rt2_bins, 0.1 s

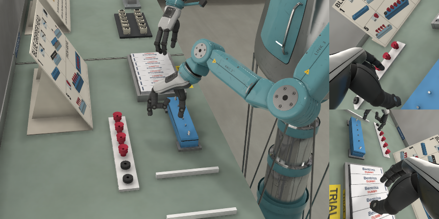R 355 -329 131, 0 0 -100, 67 74 0, 46, tips 15 16 124, 21 77 125, 4 77 125. L 426 16 94, 1 3 -100, -97 25 0, 47, tips 15 -5 125, 15 -92 125, 6 -44 74. Base. Camera 645 1083 805, -17 -82 -54, -98 18 3

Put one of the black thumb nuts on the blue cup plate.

0 128 128 128 128 128 128 131 128 128 128 128 128 128 128 128 128 141 140 127 128 128 115 168 128 124 128 128 131 128 128 128 128 128 128 128
